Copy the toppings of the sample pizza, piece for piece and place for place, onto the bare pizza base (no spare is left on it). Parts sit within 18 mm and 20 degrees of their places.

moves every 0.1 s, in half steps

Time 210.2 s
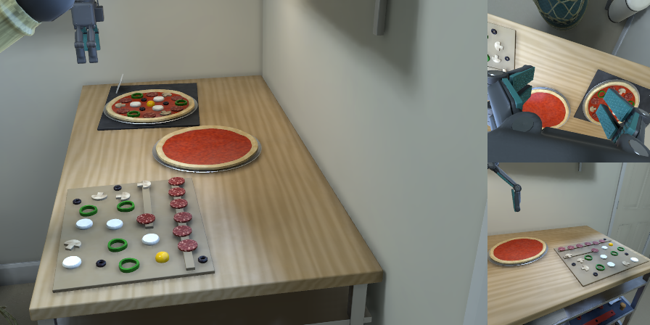C526 R394611644500600500484500599112e410546525

R500500500500500500460
R508504481500506500460
R521508454500512500460
R533512427500516500460
R541514408500520500463
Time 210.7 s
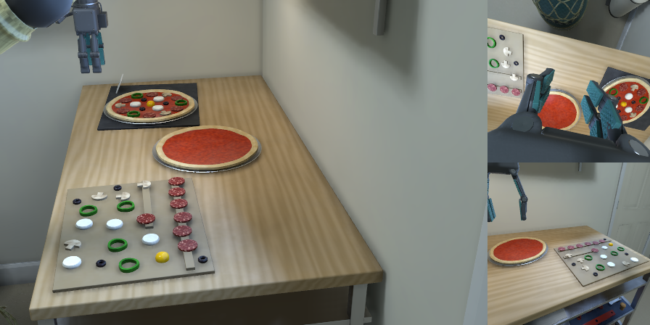C526 R400613632500600500493500600057e410546515

R544516400500520500500
R544518400500518500500
R544520400500518500500
R545522401497518501500
R545520403497520501500
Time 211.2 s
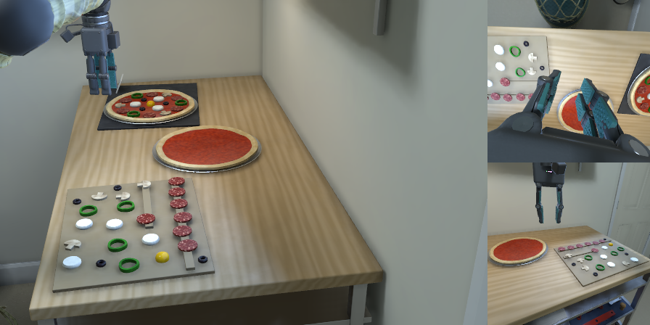C526 R412619604500600501512499599039e410550487

R545522403498520499500
R543522402498518499500
R543524402498518499500
R545526403500520500500
R543528402500520500500
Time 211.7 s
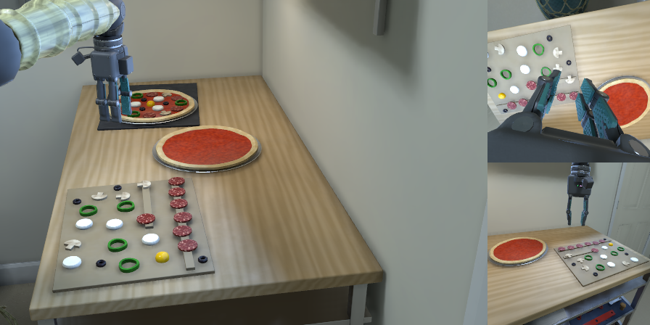C526 R424626577500600501530499595039e405557461

R543528402498518499500
R542528404498518499500
R542530406498518499500
R542532404498518499500
R544536405498518499500
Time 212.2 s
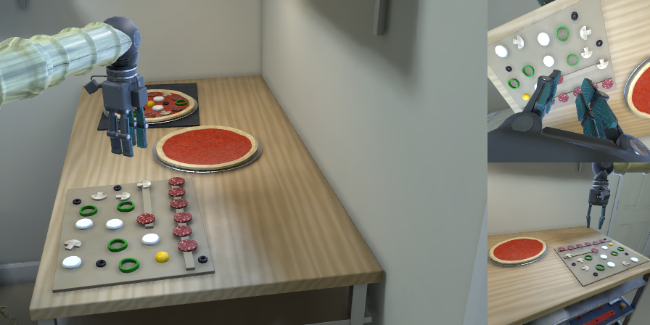C526 R436635550500600500546500589039e396566439

R542538406500520500500
R541540408500520500500e468544440
R541542408498518499500e470544447
R541548410498518499500
R539550414498518499500
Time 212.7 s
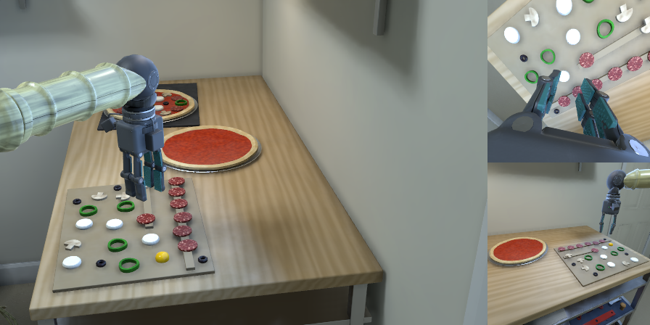C526 R448647524500600501562500579039e386578423

R536556417498518499500
R535564421498520499500
R530562436498520499500
R522552457501518498500
R509534478501514498500
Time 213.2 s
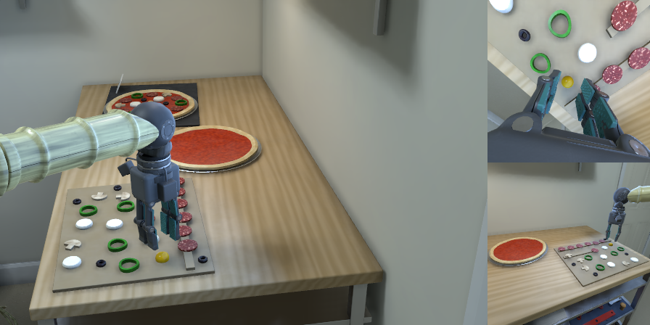C526 R456663506500600501575500566039e381587414

R502510492
R500498500498500499500
hold
hold
hold
hold
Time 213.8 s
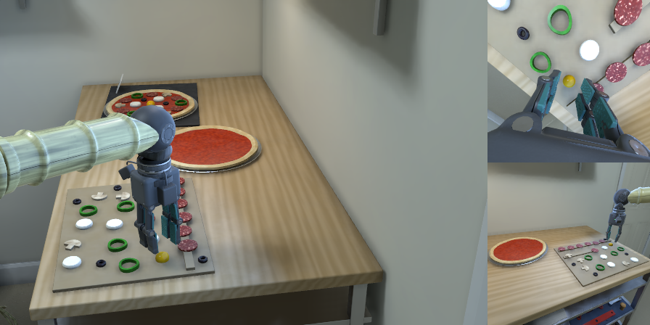C526 R456664506500600500575500566039e380587414

R499498504
hold
hold
R499502502
R496518507
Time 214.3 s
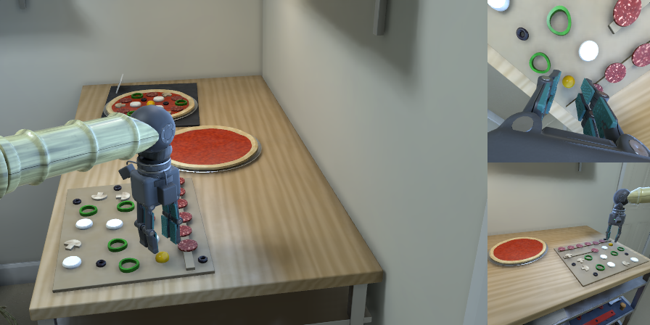C526 R456664506500600500575500566039e381587414

R492536512
R493542510
R496538505e506520500
R499522502e503512499
R500506500e499504497
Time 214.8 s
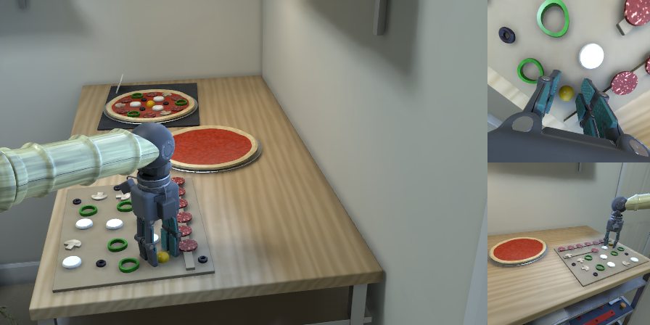C526 R455673508500600500575500566039e383590415

hold
hold
R500500500500500500484
hold
hold
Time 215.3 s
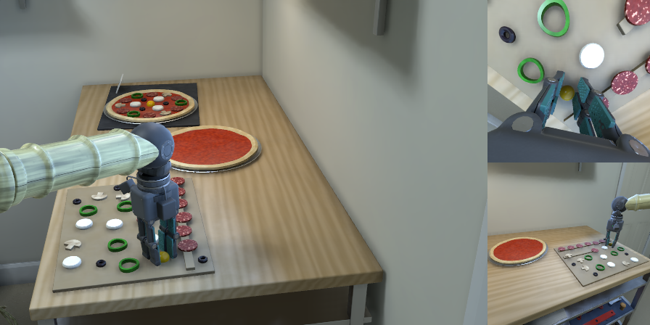C526 R455673508500600500575500566026e382591415

hold
R499498502
R499484502
R500468506
R502462526
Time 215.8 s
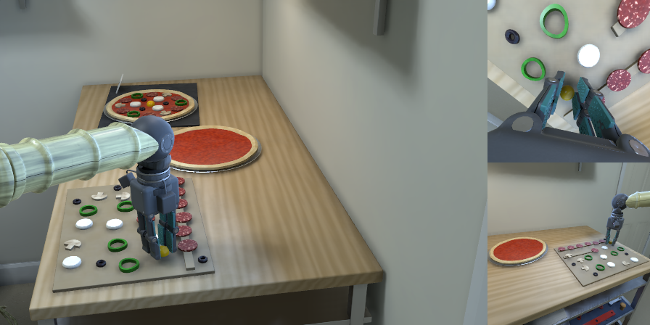C526 R455668509500600500575500566025e382589415

R505464552
R509470580
R510476595
R510482602
R510486602
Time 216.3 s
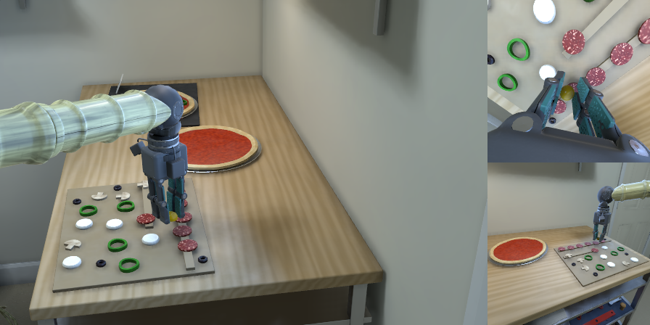C526 R457662529500600500575500566025e395581430

R510488602e554484575
R510490602e552488577
R510494604e550488581
R512494604
R510496604
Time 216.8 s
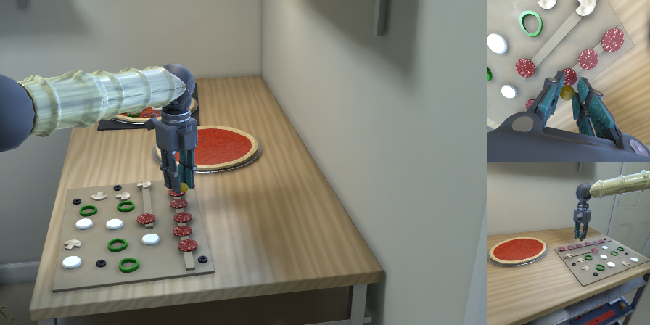C526 R461660561500600500575500566025e409577452

R510496602
R510496602
R510498602
R510500602
R510500602
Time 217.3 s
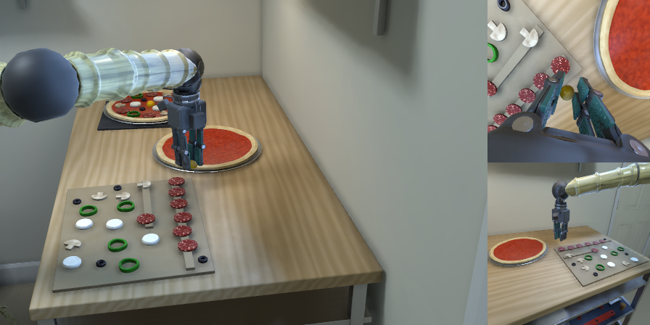C526 R464659589500600500575501566025e419575478

R510502602
R510502602
R510502602
R510504602
R510508602
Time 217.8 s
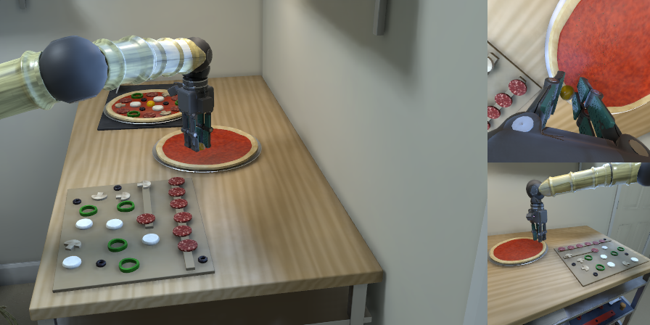C526 R467660617499600500575501566025e425577505

R513508600
R511510600
R510514597
R509518578
R507520552
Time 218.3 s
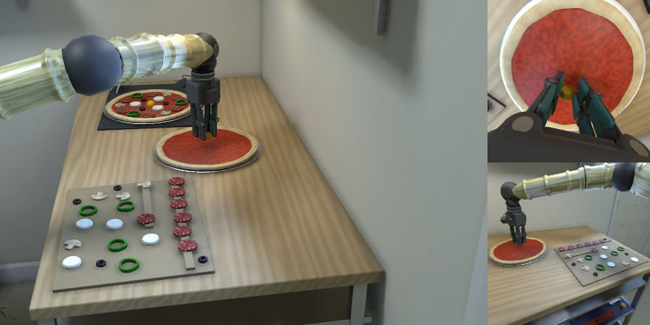C526 R469664642499600499575501566025e425583532

R505512525
hold
hold
hold
hold
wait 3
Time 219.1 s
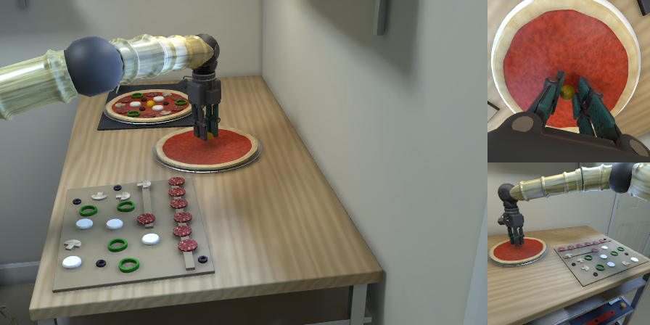C526 R470665644500600500575500566025e425585535

R500500500
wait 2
R498518499
R496536499
R496536499
R498524499
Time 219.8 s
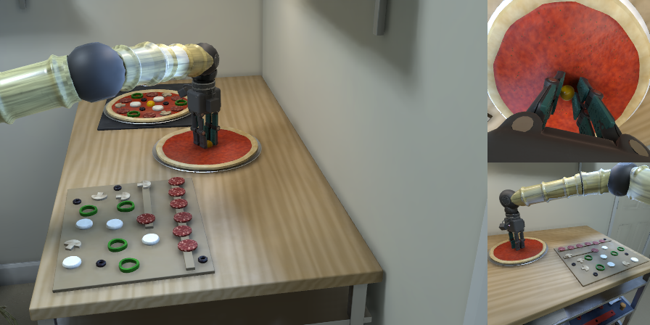C526 R469672644500600500575500566025e426588535

R499510502
R499502502
hold
hold
R499502502500500500526
hold
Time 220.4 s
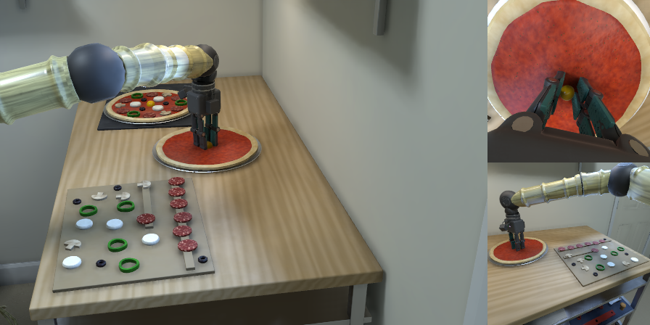C526 R469672644500600500575500566029e426588535

hold
hold
hold
R500500500
R500492500
R500476500
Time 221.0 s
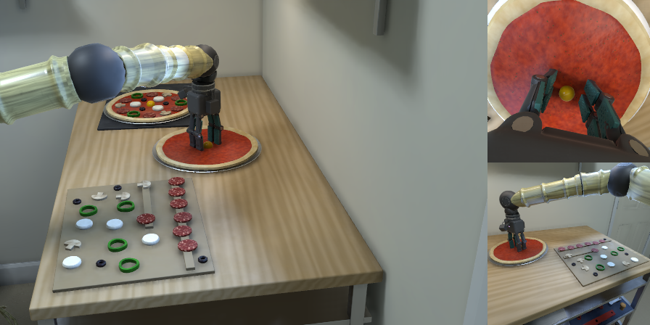C526 R469672644500600500575500566051e426588535

R500462487500504500500
R496458465500510500500
R496464440500514500500
R496472417500516500500
R496478405499516502500
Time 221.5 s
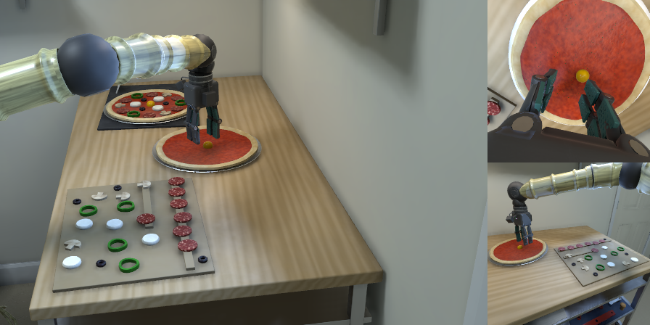C526 R469662632501600500581499558052e425580522

R493482401499516502500
R493486401499516502500
R493492401499516502500
R495494400500516500500
R494496400498516499500
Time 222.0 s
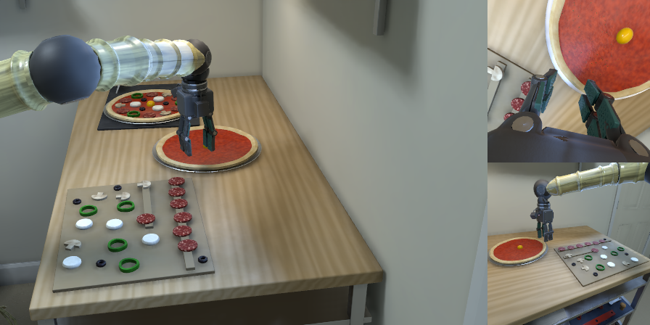C526 R467659607500600501589499546051e423575495

R493496401497516501500
R493498401499516502500
R494502400499516502500
R495502400499516502500
R495504402497516501500
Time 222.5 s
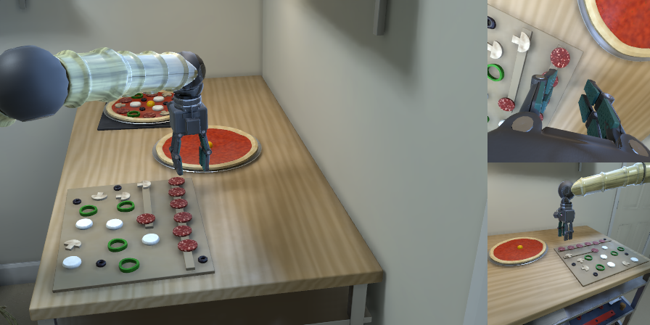C526 R465659576500600501595500530052e416573470

R492506403498516499500
R492508403500516500500
R493514401499516502500e466520420
R495518415499516502500e469520432
R496522438500516500500
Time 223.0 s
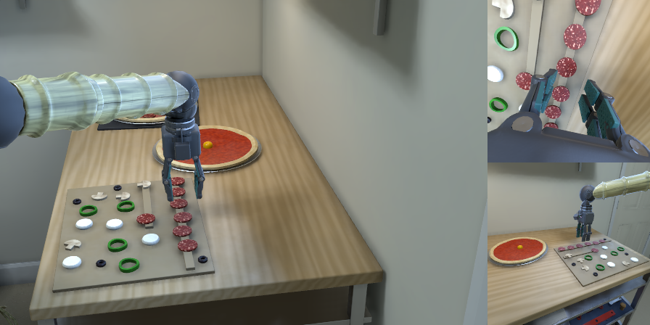C526 R463662550500600501599500515052e406576448

R497516463498512499500
R498506487
hold
hold
R500518500500498500500
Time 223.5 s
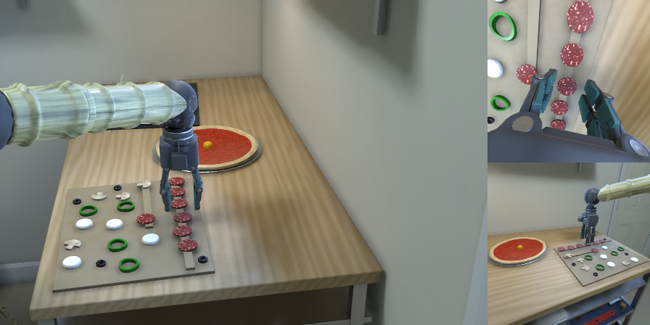C526 R463665545500600500599500510052e404576445

R499534502500496500500
R499534502
R500524500
hold
R499502502
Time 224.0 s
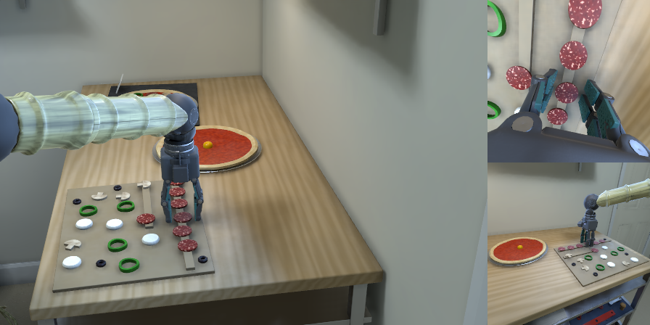C526 R463672545500600500599500512052e405579445

hold
hold
R500498500500500500492
hold
hold
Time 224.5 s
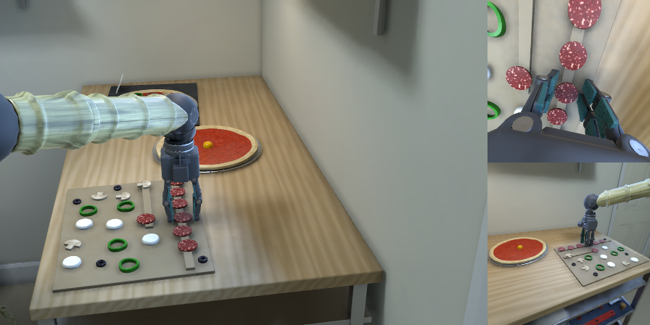C526 R463672545500600500599500512043e406579445

hold
hold
hold
hold
R499500502500500500497
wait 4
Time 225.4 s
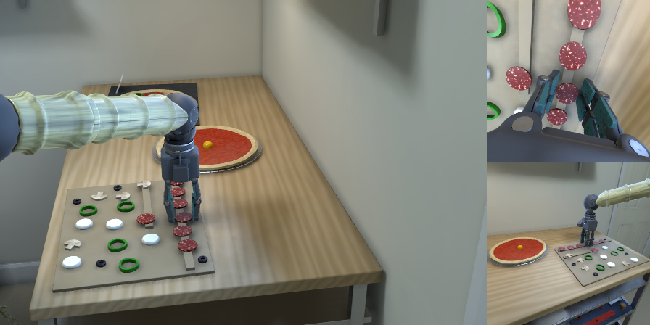C526 R463672545500600500599500512041e406579445

hold
R500482500
R499466504500502500500
R495462524500516500500
R492466546500530500500
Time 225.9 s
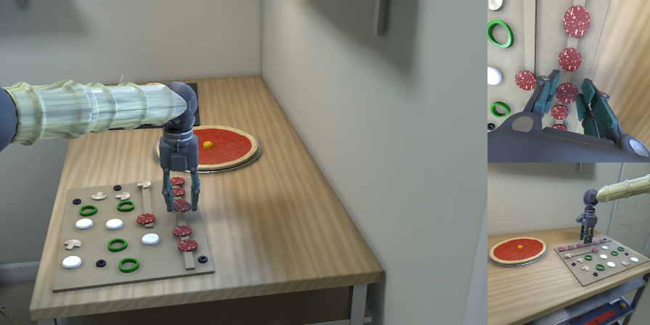C526 R462665548500600501600500503041e405576446

R489472570498536499500
R486478586499536502500
R486484592500536500500
R486488592500536500500e527482573
R486490592500536500500e527486575
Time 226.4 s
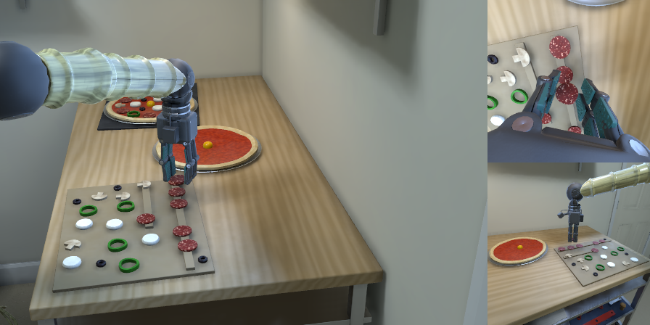C526 R459660572500600500595500469041e412569465

R486494592500536500500
R485496594500536500500
R485496594501536498500
R486498592501536498500
R486500592502536501500
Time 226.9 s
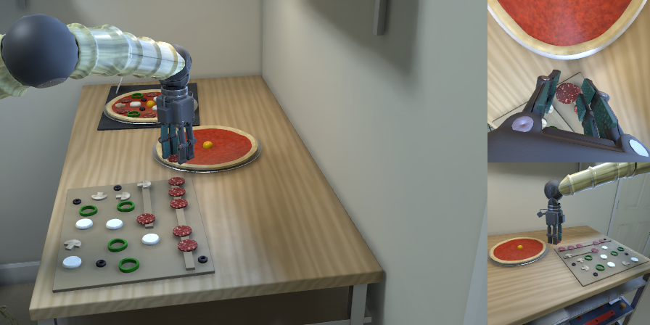C526 R455659598500600499578500438041e418564488

R486502592502536501500
R485504594501536498500
R485506594501536498500
R484508591500536500500
R487512590500536500500
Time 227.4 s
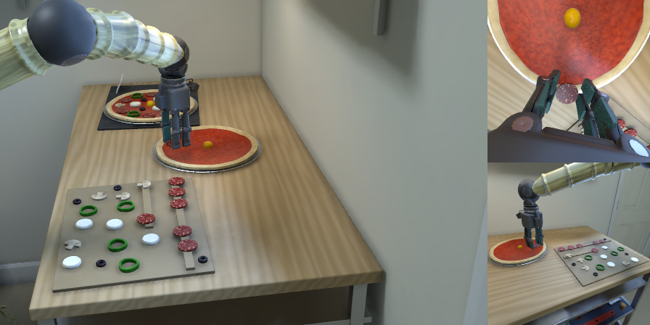C526 R451661624499600499552500414041e419563513

R485516588503536499500
R489520570503536499500
R492520546501534498500
R497514522501520498500
hold
